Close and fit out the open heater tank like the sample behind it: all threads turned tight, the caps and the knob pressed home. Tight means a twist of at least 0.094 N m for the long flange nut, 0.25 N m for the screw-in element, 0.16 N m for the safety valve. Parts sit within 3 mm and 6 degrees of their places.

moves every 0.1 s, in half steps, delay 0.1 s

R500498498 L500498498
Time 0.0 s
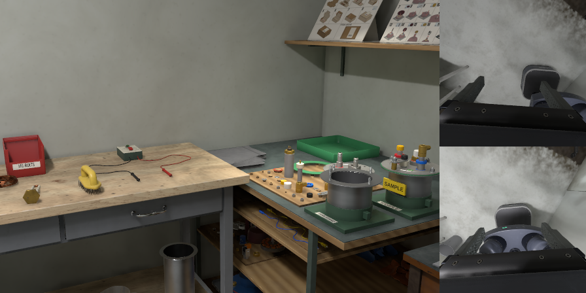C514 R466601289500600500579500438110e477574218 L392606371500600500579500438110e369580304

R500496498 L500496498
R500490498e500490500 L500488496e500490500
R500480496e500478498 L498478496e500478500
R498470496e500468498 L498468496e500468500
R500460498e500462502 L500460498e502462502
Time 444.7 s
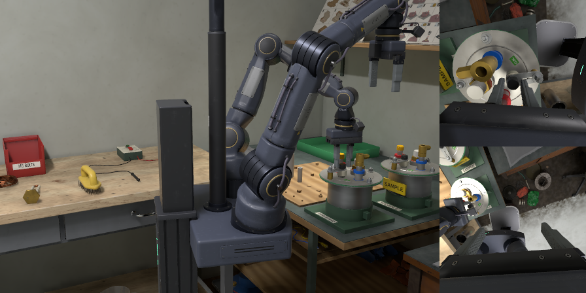C514 R611541580500600500521500402110e554515537 L601614636500600500402500480032e539518668

hold
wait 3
L500484502
L504466502
L510440505
L513420509
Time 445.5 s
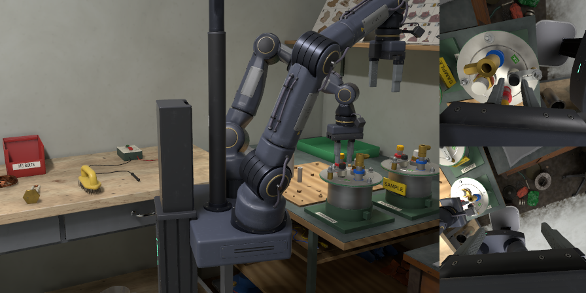C514 R611542580500600500521500402110e555515537 L601610636500600500402500480032e538517668

L521404512
L523402512
L523410512
L519426510
L513450507
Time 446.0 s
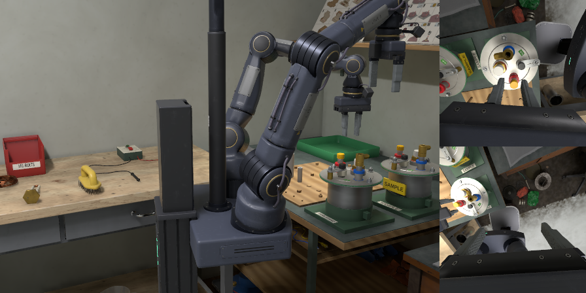C514 R611542580500600500521500402110e555515537 L607586639500600499402500480032e535516669

L508476505
L502490504
L500496502
hold
hold
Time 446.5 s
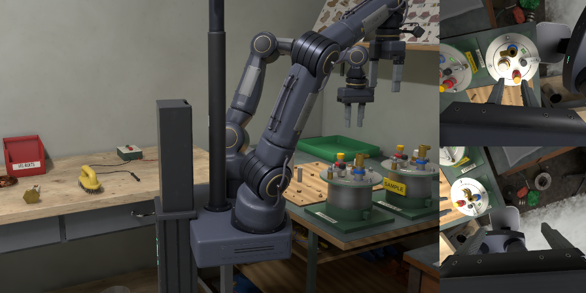C514 R611542580500600500521500402110e555515537 L609581640500600499402500480032e536516668

hold
hold
hold
hold
hold
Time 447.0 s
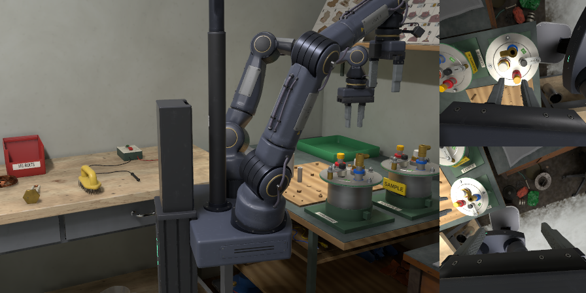C514 R611542580500600500521500402110e555515537 L609581640500600500402500480032e536516668

done
